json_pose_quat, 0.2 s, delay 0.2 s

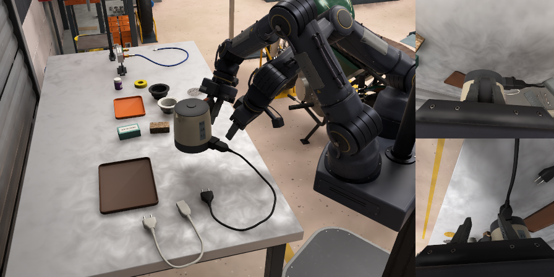R 366 319 982, 46 2 -89, -6 100 -1, 55. L 479 321 977, -4 58 -81, -100 -6 0, 20. Camera -242 1110 1661, 55 -60 -58, -74 -67 -2
{"right": {"position": [0.366, 0.319, 0.982], "rotation": [0.235, -0.028, 0.972, 0.004], "gripper": 0.055}, "left": {"position": [0.479, 0.321, 0.977], "rotation": [0.210, -0.694, 0.651, 0.224], "gripper": 0.020}}

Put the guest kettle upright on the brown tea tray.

{"right": {"position": [0.362, 0.369, 0.985], "rotation": [0.237, -0.032, 0.971, 0.007]}, "left": {"position": [0.478, 0.321, 0.979], "rotation": [0.213, -0.692, 0.650, 0.229], "gripper": 0.000}}
